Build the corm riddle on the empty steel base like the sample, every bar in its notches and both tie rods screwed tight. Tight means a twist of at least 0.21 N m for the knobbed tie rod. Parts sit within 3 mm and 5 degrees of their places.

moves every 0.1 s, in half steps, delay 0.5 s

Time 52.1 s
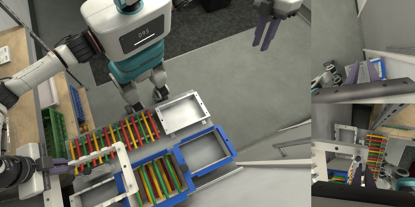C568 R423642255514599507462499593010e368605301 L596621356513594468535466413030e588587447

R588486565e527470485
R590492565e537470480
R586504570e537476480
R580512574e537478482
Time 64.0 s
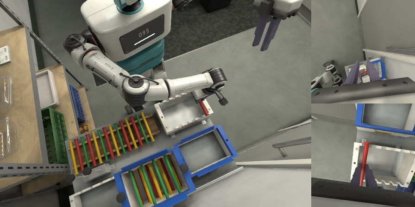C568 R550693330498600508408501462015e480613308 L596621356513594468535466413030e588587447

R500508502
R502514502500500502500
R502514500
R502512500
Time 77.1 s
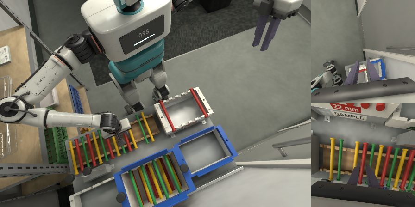C568 R448711289500600500408500462024e378615293 L596621356513594468535466413030e588587447

hold
hold
R502500500500500500476
hold
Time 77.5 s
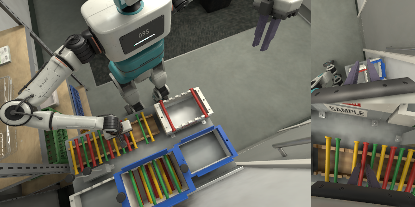C568 R447719289500600500408500462024e380617291 L596621356513594468535466413030e588587447

hold
hold
hold
hold
hold
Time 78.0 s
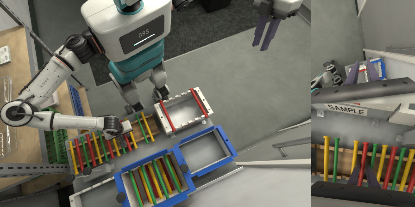C568 R448719289500600500408500462015e381617291 L596621356513594468535466413030e588587447

hold
R498472500
R502444502
R521438509
R541446520
R562450529502500502500e558472469
R576452534e576466464
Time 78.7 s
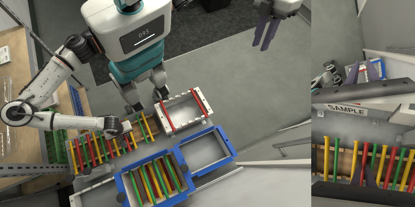C568 R447717289500600500408500462015e380617291 L596621356513594468535466413030e588587447

R582452536502500500500
R582454538504500500500
R584456536
R588462533502500500500
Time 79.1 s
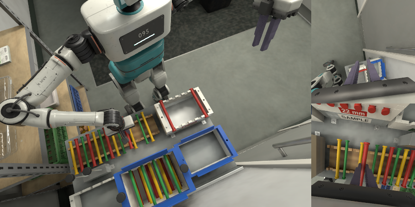C568 R456704293500600500408500462015e385612289 L596621356513594468535466413030e588586447

R592466533502498500500e600478493
R592472533504498500500e600480501
R592476535504500500500
R592476537
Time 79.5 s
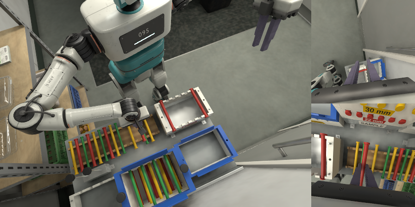C568 R474694301499600502407500462015e405606282 L596621356513594468535466413030e588586447

R592482539502500500500
R592486539502500500500
R594494539502500500500
R594500539502500498500e588506535
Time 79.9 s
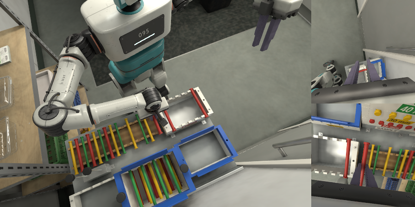C568 R495687309498600504408499461015e427602282 L596621356513594468535466413030e588587447

R594510535502500498500e584508542
R592520531
R583530526502500500500
R569532520
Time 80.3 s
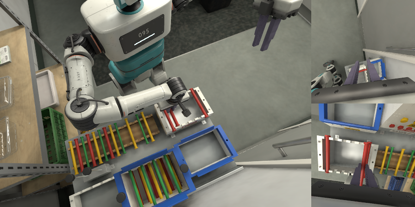C568 R516684317496600506408499462015e449603287 L596621356513594468535466413030e588587447

R545530512
R520524503
R506514498
R502508498
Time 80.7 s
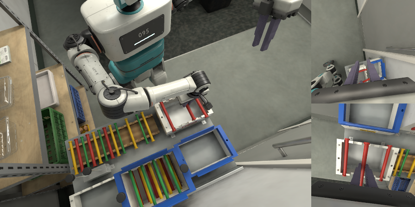C568 R536688325496600508408499462015e468607298 L596621356513594468535466413030e588587447

R500504498
hold
hold
R500500500
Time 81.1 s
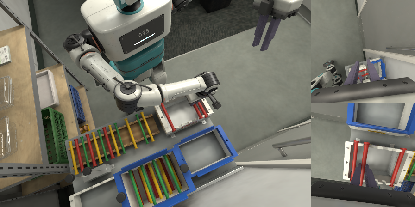C568 R542693327497600508408500462015e473611302 L596621356513594468535466413030e588587447

R500502500
R500512498
R500520498
R498520500
R498514504498500498500
R498514504494500496500
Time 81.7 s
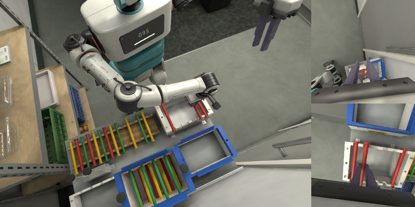C568 R542694326497600508408500462015e473611302 L596621356513594468535466413030e588587447

R498516500492500496500
R500514498492500496500
R500510498494500498510
R498508498496500500509
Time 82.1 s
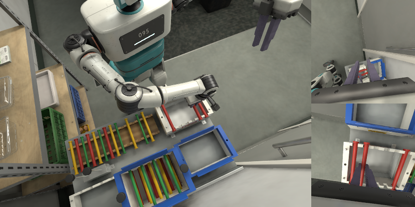C568 R542697326497600507408500461015e473613302 L596621356513594468535466413030e588587447

R498502498498500500500
hold
hold
hold
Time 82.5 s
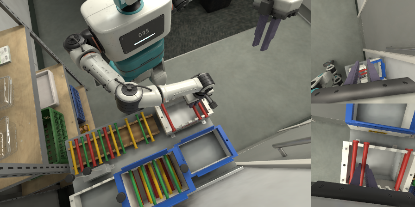C568 R542700327500600502408501462015e474613302 L596621356513594468535466413030e588587447

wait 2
R500470500
R498442498
R481444491
R457462482498500502500
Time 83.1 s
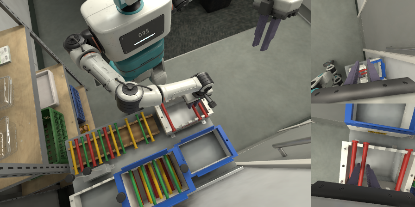C568 R542701326500600500408500462024e474613302 L596621356513594468535466413030e588587447

R430468472498500506500
R410466465498500508500
R402470461498500506500e422464458
R400476457496500508500
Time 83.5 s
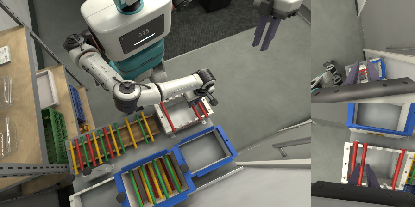C568 R540692326500600500408500462024e471608300 L596621356513594468535466413030e588587447

R397486453497500510500
R397494451497500510500
R397500449497500510500
R397502449497500510500
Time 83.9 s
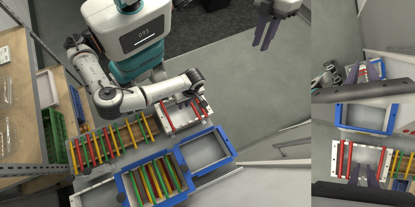C568 R525685319497600499408497462024e461603294 L596621356513594468535466413030e588587447

R397504455497500512500e419492488
R396508457497500512500e422494494
R396510459497500512500e418500496
R396512461495500512500
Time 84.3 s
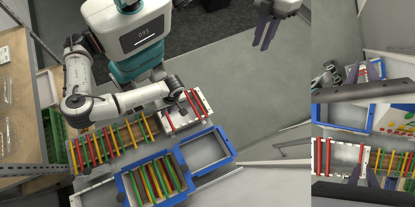C568 R499683308490599495408489462024e438597285 L596621356513594468535466413030e588587447

R396518463495500510500
R398526465497500510500
R402538467497500510500
R406548467497500510500e433524514
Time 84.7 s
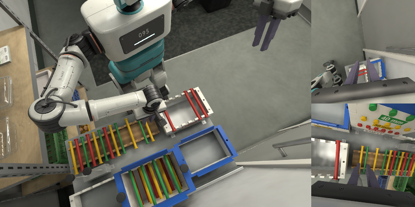C568 R476684298483598493409482462024e418597283 L596621356513594468535466413030e588587447

R410556469496500508500e433536518
R414560468496500508500e431550520
R420560470496500506500e439552523
R431556474496500506500e451540521
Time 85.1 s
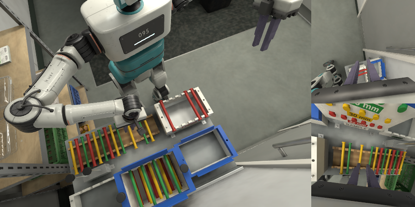C568 R453690290476597490411474463024e399602285 L596621356513594468535466413030e588587447

R451542483
R471528489498500502500
R488516495
R496508498
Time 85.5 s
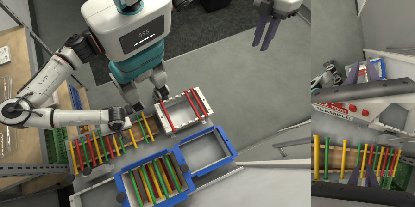C568 R434703283471595488412468464024e384611289 L596621356513594468535466413030e588587447

hold
hold
R500500500
hold
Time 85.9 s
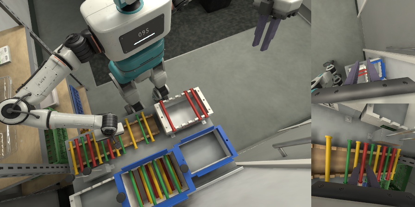C568 R426710280469594487413466464024e379615292 L596621356513594468535466413030e588586447

R498504500
R492522496
R486540493e496524502 Le498500500
R488536493e496526504
R492524496e498514502
R496510498e502502500
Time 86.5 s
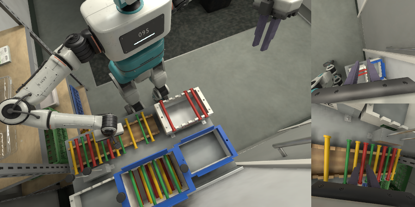C568 R426711280469594487413466464024e379615292 L596621356513594468535466413030e588586447

Re502500500
hold
R500500500500500500476
hold
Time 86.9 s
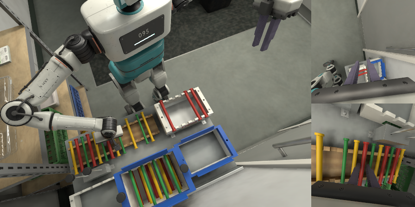C568 R423718279469594487413466464024e379619292 L596621356513594468535466413030e588586447

hold
hold
hold
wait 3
R500470498
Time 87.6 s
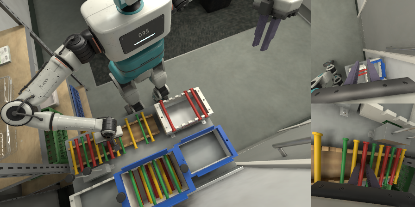C568 R423719279469594487413466464015e379619292 L596621356513594468535466413030e588586447

R504440500
R520438507
R539448514502500498500
R565456523504500496500
R584460530506502496500
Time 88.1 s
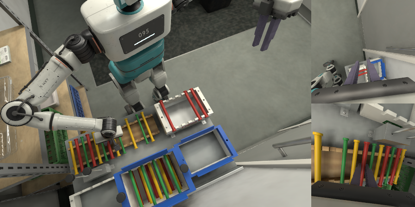C568 R423718279468594487413466464015e378618293 L596621356513594468535466413030e588586447

R592464533506500496500
R594468533504500494500e576480468
R594470533506500492500e575478474
R596470531506500492500
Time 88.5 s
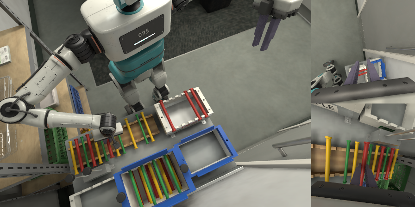C568 R430705281470595488413468464015e381615291 L596621356513594468535466413030e588586447

R598470529506502492500
R598472527507500490500
R598474527507500490500
R598476527505500490500
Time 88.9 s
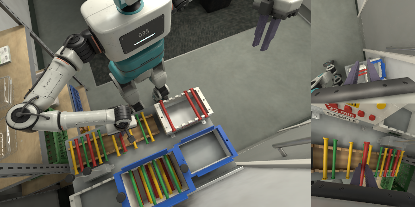C568 R450697288474596491411472463015e398611283 L596621356513594468535466413030e588586447

R600478529505500490500e574490502
R600482533507500490500e574494506
R598486537507500490500e575498510
R596490539506500492500
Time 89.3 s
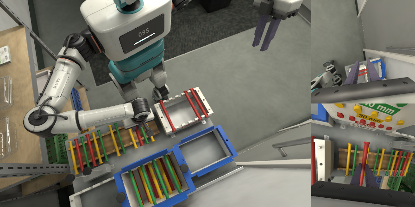C568 R472691295480598496410480462015e416609281 L596621356513594468535466413030e588586447

R594496541504500492500
R595502547506500492500
R593510549506500492500
R589516549504502492500
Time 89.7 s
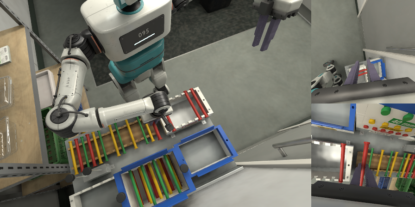C568 R494686302487599501409488461015e434608282 L596621356513594468535466413030e588586447

R579522548502502494500
R566526543502500494500
R544524530
R521520513502500496500
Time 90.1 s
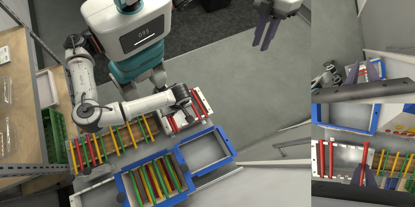C568 R515686312492600505408495461015e452610287 L596621356513594468535466413030e588586447

R506514504
R500508500
R500504500
hold
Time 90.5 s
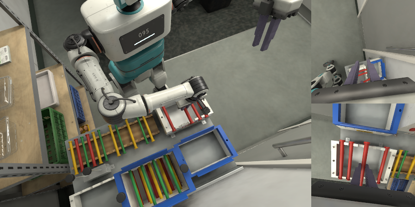C568 R532691322495600507408499462015e464615294 L596621356513594468535466413030e588586447

hold
hold
R500510500
R500522500
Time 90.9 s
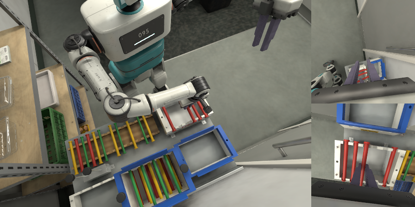C568 R533694323497600508408500462015e465616294 L596621356513594468535466413030e588586447

R498520504
R498514504498498498500
R498514502494498496500
R500516500492500496500
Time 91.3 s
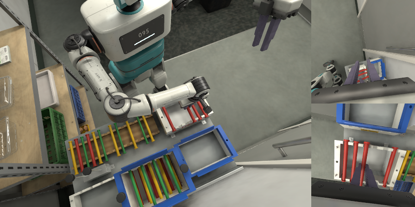C568 R533695323497600508408500462015e465617294 L596621356513594468535466413030e588586447

R502514500492500496500
R500510498492500498510
R500506498494500498509
hold
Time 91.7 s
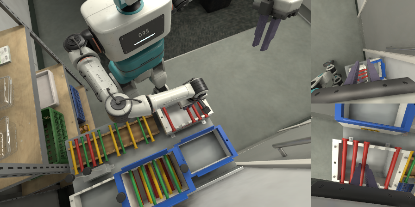C568 R533699323498600506408501461015e465618294 L596621356513594468535466413030e588586447

hold
hold
hold
R500470500
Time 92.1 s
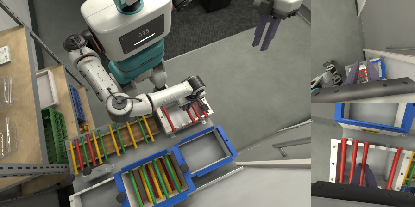C568 R533701323500600500408500461018e465618295 L596621356513594468535466413030e588586447

R496442498
R480446493
R461466486e467472480
R435478475
R412482465
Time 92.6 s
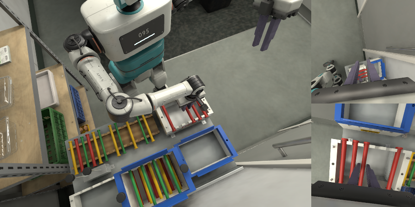C568 R533698323500600500408501461024e465617295 L596621356513594468535466413030e588586447

R406486459
R406492457
R405496455
R403500455
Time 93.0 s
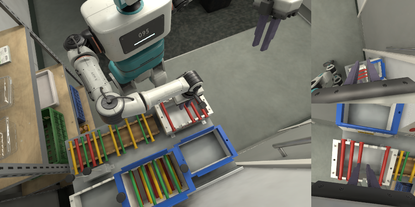C568 R525689320501600500408501461024e456610290 L596621356513594468535466413030e588586447

R405504455e397496489
R407508453
R407512453
R407516455
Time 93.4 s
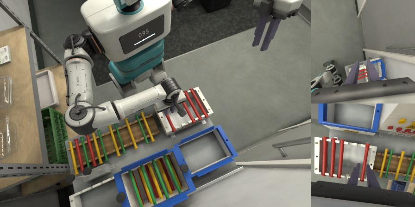C568 R504687311501600500408501461024e434609282 L596621356513594468535466413030e588586447

R407518455
R407520455
R408522459
R408524459e414508541
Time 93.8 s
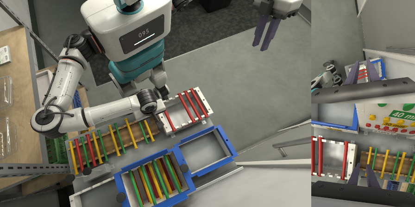C568 R483689300501600500408501461024e410610281 L596621356513594468535466413030e588586447

R408524461
R408522463
R404522465
R404522463
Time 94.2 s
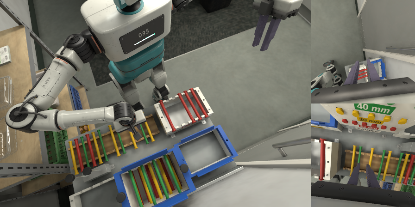C568 R462693290501600500408501461024e387613288 L596621356513594468535466413030e588586447

R404522465
R404522467
R404522467
R406524467
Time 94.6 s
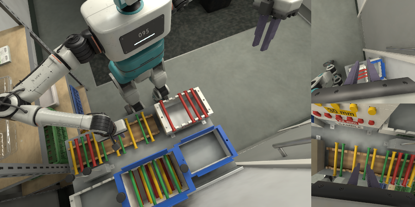C568 R441698282501600500408501461024e369616300 L596621356513594468535466413030e588586447

R411524475
R421522480
R447520489
R472518495e497508512
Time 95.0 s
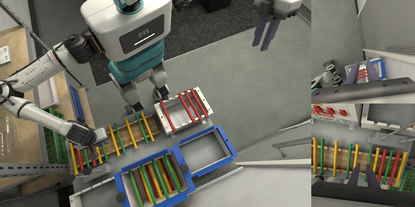C568 R419703274501600500408501461024e356618313 L596621356513594468535466413030e588586447

R488512497
R498506498
R500504500
hold
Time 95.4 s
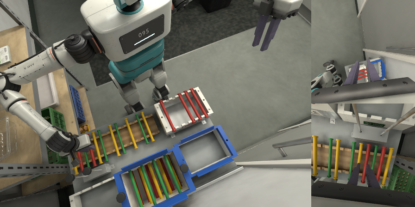C568 R402708270501600500408501461024e352618321 L596621356513594468535466413030e588586447

hold
R502524500500502500500
R502546500
R500542500
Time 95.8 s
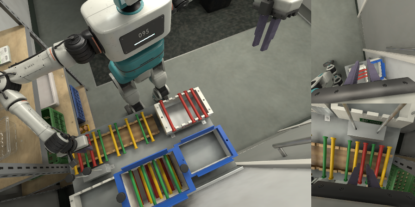C568 R401710270500600500408500461024e351619321 L596621356513594468535466413030e588586447

R500526500
R500512502
hold
R500500500
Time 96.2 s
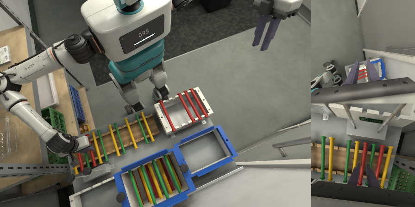C568 R401716270500600500408500462024e352619319 L596621356513594468535466413030e588586447

R500500500500500500476
hold
hold
hold
